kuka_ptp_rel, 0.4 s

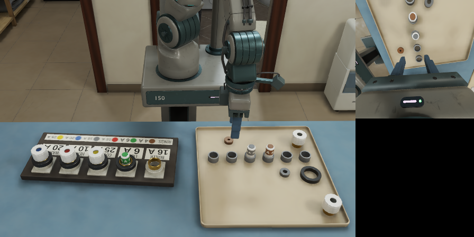R joints -44 19 -28 118 12 46 -77, 460 138 114, 1 0 -100, 100 -9 1, 51. Torso joints 472. Base. Camera 1145 -11 710, -77 0 -64, 1 100 -1

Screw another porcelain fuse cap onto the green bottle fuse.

PTP_REL {A1 -8.16, A2 2.66, A3 2.93, A4 -4.58, A5 0.57, A6 1.98, A7 3.71}
